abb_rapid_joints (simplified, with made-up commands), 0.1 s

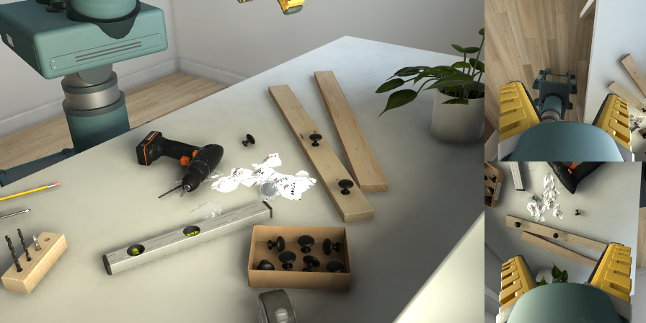R joints 63 2 -6 121 -11 39 -62, 187 -561 986, 0 0 -100, 0 100 0, 87. L joints -33 40 -7 96 -16 55 38, 521 -38 1020, 0 0 -100, 0 -100 0, 87. Torso joints 96. Camera -344 -1232 1184, 49 71 -51, 81 -59 -5
T_ROB_R: MoveAbsJ [62.9,1.6,-6.1,120.7,-10.9,39.4,-61.6], v10, fine, tool0;
T_ROB_R: g_MoveTo 87.0;
T_ROB_L: MoveAbsJ [-33.1,39.9,-6.8,96.0,-16.4,54.9,38.3], v10, fine, tool0;
T_ROB_L: g_MoveTo 87.0;
Set_torso [95.8];

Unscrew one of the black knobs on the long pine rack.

! wait
